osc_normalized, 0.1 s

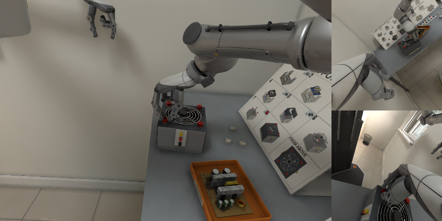R 423 -128 111, -2 3 -100, -34 94 4, 8, tips 16 38 134, 26 63 135, 7 61 134, -11 46 62. L 497 255 272, 0 0 -100, -56 83 0, 31, tips 13 -18 134, 16 -84 136, 7 -47 80, -11 -43 71. Base. Camera -1 -447 438, 69 52 -50, 63 -77 7

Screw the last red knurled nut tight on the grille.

[0.000, 0.000, 0.000, 0.000, 0.001, -0.194, 1.00, 0.000, 0.000, 0.000, 0.001, -0.007, -0.001, 0.000, -0.007, -0.002, 0.000, 0.000, 0.000, 0.000, 0.000, 0.000, 0.000, 0.000, 0.000, 0.39, 0.000, 0.000, 0.000, 0.000, 0.000, 0.000, 0.000, 0.000, 0.000, 0.000, 0.000, 0.000, 0.000, 0.000, 0.000]
